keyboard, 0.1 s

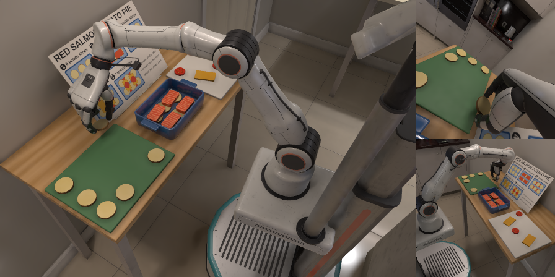R -339 829 738, -1 100 -1, -51 -2 -86, 32, tips 21 28 176, 21 102 178, 9 62 96, -14 58 86, -30 57 78. Base. Camera 909, 2 77 63, 100 -3 0

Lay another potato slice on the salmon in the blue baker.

> d21 r4 w15 x16
